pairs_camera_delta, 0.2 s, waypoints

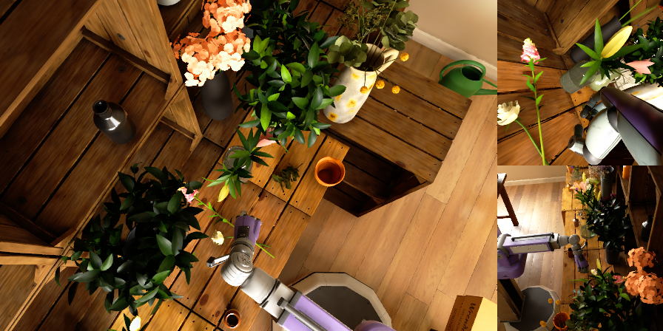R -4 199 1201, 21 21 96, -1 -98 21, 2, tips 18 33 104, 18 63 104, 6 36 87, -9 32 78, -19 32 71. Camera 1344, 1 -26 -97

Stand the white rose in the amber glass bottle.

position x=-27 y=+18 z=+45 rotation rx=+2.5 ry=+1.8 rz=+4.7 grip=+1 thumb thumb_x=+0 thumb_y=-1 thumb_z=+0 index index_x=+0 index_y=+0 index_z=+0 middle middle_x=+0 middle_y=+0 middle_z=+0 ring ring_x=+0 ring_y=+0 ring_z=-1 little little_x=+0 little_y=+0 little_z=-1
